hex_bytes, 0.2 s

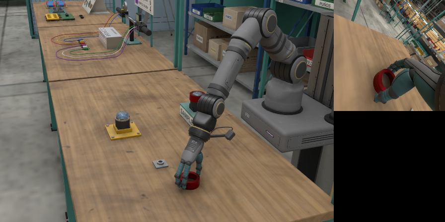R 79 632 903, 0 100 0, -63 0 -78, 69, tips 13 -1 105, 20 80 105, 5 80 106. Base. Camera 653, 1 42 91, 100 -2 0

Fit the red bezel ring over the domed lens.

7F78027FB800800800402800800800800800800800800800800800800
